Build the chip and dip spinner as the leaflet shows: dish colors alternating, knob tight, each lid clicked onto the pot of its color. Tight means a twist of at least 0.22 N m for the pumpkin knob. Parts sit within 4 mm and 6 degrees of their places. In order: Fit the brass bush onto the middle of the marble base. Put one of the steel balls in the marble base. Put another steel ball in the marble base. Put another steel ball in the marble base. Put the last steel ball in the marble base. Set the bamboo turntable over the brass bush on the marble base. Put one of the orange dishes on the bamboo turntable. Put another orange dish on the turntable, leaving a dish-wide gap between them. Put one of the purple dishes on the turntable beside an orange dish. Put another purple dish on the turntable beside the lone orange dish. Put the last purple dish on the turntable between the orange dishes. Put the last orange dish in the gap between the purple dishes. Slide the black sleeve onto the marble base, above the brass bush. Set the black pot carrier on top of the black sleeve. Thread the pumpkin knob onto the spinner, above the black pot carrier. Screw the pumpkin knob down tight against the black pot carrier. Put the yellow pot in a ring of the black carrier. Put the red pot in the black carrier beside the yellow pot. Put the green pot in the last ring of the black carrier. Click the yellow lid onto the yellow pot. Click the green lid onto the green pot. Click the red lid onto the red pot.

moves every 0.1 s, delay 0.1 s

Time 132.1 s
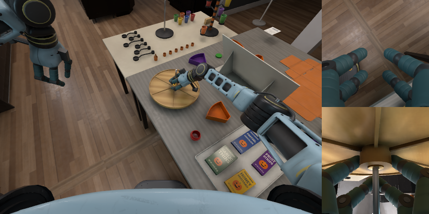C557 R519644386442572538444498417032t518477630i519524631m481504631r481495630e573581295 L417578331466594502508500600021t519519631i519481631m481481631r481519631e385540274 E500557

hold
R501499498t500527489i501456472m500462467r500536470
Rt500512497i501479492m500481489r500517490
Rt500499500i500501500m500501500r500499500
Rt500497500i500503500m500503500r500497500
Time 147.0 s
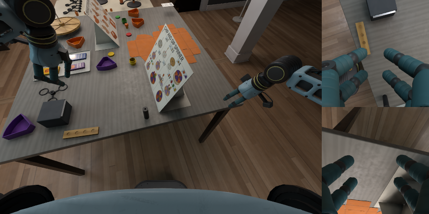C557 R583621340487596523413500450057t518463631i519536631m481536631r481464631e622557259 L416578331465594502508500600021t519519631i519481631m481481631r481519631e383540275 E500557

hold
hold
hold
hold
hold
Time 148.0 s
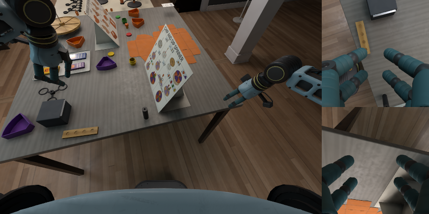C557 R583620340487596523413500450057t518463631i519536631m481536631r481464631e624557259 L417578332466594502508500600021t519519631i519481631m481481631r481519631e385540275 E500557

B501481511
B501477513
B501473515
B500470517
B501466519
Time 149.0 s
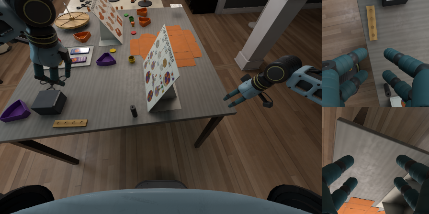C557 R583620341487596523413500450057t518463631i519536631m481536631r481464631e622557258 L417578332466594502508500600021t519519631i519481631m481481631r481519631e383540276 E500557

B502446531
B502443532
B503440534
B503438535
B503435537
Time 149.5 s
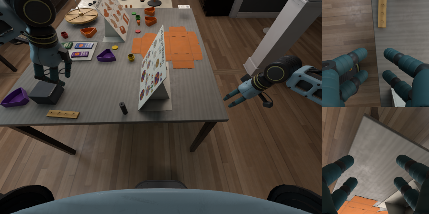C557 R583620341487596523413500450057t518463631i519536631m481536631r481464631e621557258 L417578332466594502508500600021t519519631i519481631m481481631r481519631e382540277 E500557

B503433538
B503431539
B503430540
B503428541
B504427541
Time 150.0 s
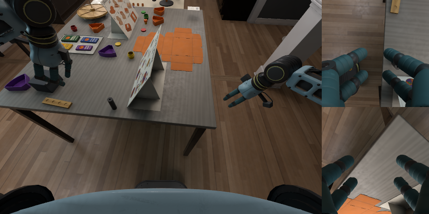C557 R583621341487596523413500450057t518463631i519536631m481536631r481464631e621557258 L417578332466594502508500600021t519519631i519481631m481481631r481519631e382540277 E500557

B504426542
B504425542
B504425543
B504424543
B504424543
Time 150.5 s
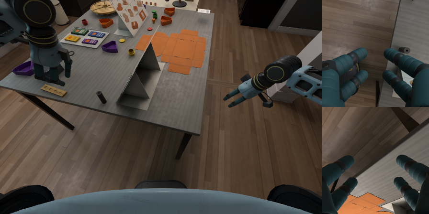C557 R583621341487596523413500450057t518463631i519536631m481536631r481464631e620557258 L417578332466594502508500600021t519519631i519481631m481481631r481519631e381540277 E500557

B504424543
B504425543
B503425543
B503426542
B504427541
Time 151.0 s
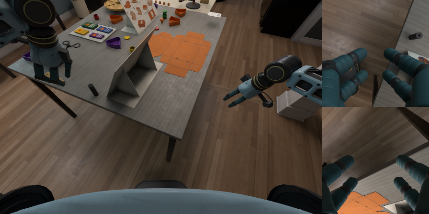C557 R583621341487596523413500450057t518463631i519536631m481536631r481464631e620557258 L417578332466594502508500600021t519519631i519481631m481481631r481519631e381540277 E500557

B504428541
B503430540
B503431539
B503433538
B503435537
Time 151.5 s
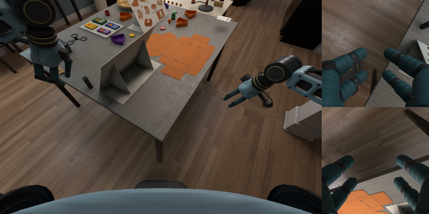C557 R583621341487596523413500450057t518463631i519536631m481536631r481464631e620557258 L417578332466594502508500600021t519519631i519481631m481481631r481519631e382540277 E500557

B503438535
B503440534
B502443533
B502446531
B502449529
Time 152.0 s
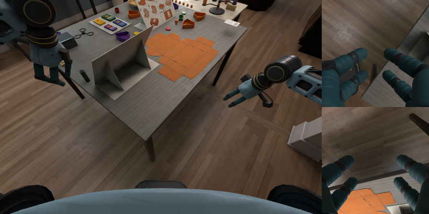C557 R583621340487596523413500450057t518463631i519536631m481536631r481464631e621557258 L417578332465594502508500600021t519519631i519481631m481481631r481519631e382540276 E500557

B502451527
B501455525
B501458523
B501462522
B501466520
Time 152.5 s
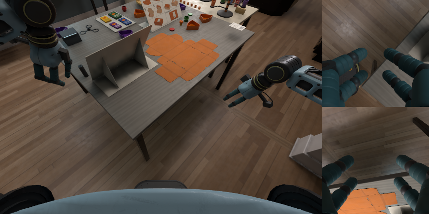C557 R583621341487596523413500450057t518463631i519536631m481536631r481464631e621557259 L417578332465594502508500600021t519519631i519481631m481481631r481519631e382540276 E500557

B501470517
B501473515
B501477513
B501482511
B500486508
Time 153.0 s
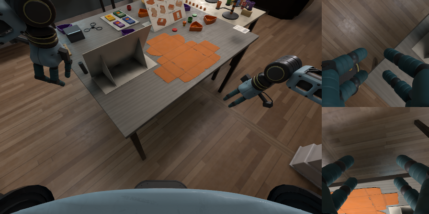C557 R583621340487596523413500450057t518463631i519536631m481536631r481464631e622557259 L417578332465594502508500600021t519519631i519481631m481481631r481519631e383540275 E500557

B500490506
B500493503
hold
hold
hold
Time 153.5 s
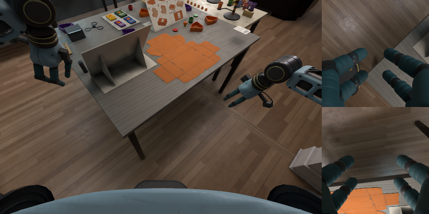C557 R583621340487596523413500450057t518463631i519536631m481536631r481464631e623557259 L417578332465594502508500600021t519519631i519481631m481481631r481519631e384540275 E500557

hold
hold
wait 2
B501499501
B503496502
B506492503
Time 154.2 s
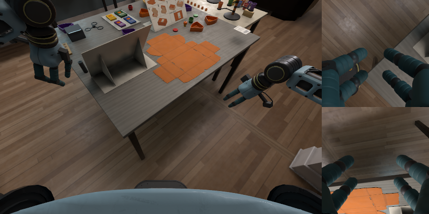C557 R583621340487596523413500450057t518463631i519536631m481536631r481464631e624557260 L417578332466594502508500600021t519519631i519481631m481481631r481519631e384540275 E500557

B509489505
B512485507
B514481509
B517477510
B520474512
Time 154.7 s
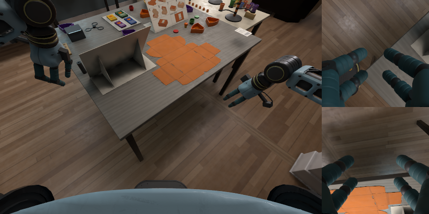C557 R583621341487596523413500450057t518463631i519536631m481536631r481464631e624557260 L417578332466594502508500600021t519519631i519481631m481481631r481519631e385540275 E500557

B523471514
B526468516
B528465517
B531462518
B533459519
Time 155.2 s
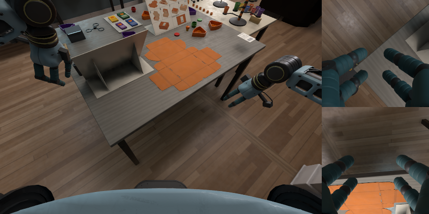C557 R583621341487596523413500450057t518463631i519536631m481536631r481464631e624557260 L417578332466594502508500600021t519519631i519481631m481481631r481519631e385540275 E500557

B535456521
B537453522
B539451523
B541449524
B543447525
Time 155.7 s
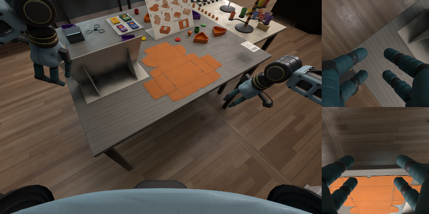C557 R583621341487596523413500450057t518463631i519536631m481536631r481464631e624557260 L417578332466594502508500600021t519519631i519481631m481481631r481519631e385540275 E500557

B545445526
B546444527
B547442528
B548441528
B549440529
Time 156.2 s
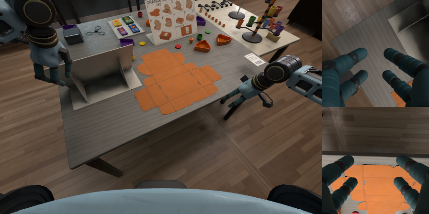C557 R583621341487596523413500450057t518463631i519536631m481536631r481464631e624557260 L417578332466594502508500600021t519519631i519481631m481481631r481519631e384540275 E500557

B549439529
B550438529
B550438529
B551438530
B551438530
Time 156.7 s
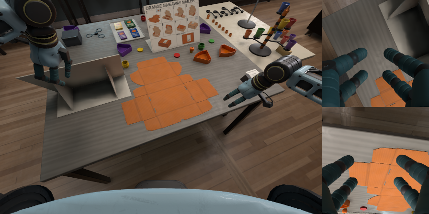C557 R583621341487596523413500450057t518463631i519536631m481536631r481464631e623557260 L417578332466594502508500600021t519519631i519481631m481481631r481519631e384540275 E500557

B551438530
B550439529
B549439529
B548440528
B547441528
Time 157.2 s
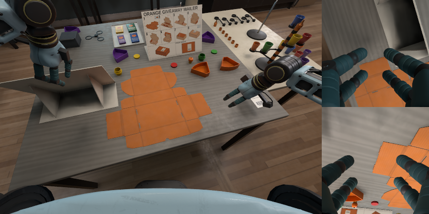C557 R583621340487596523413500450057t518463631i519536631m481536631r481464631e623557259 L417578332465594502508500600021t519519631i519481631m481481631r481519631e384540275 E500557

B546443527
B545444527
B544446526
B542448525
B541450524
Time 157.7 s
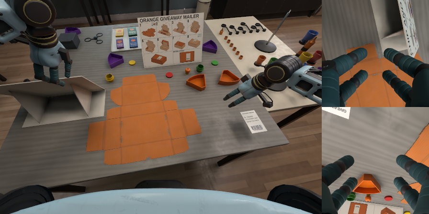C557 R583621340487596523413500450057t518463631i519536631m481536631r481464631e623557259 L417578332465594502508500600021t519519631i519481631m481481631r481519631e384540275 E500557

B539452523
B536455521
B534458520
B532460519
B530463518
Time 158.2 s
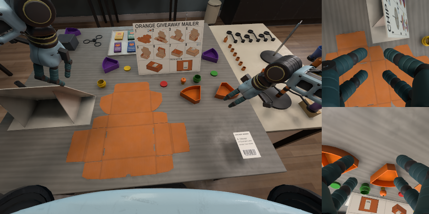C557 R583621340487596523413500450057t518463631i519536631m481536631r481464631e623557259 L417578332465594502508500600021t519519631i519481631m481481631r481519631e384540275 E500557

B527466516
B524469514
B521472513
B519476511
B516480510
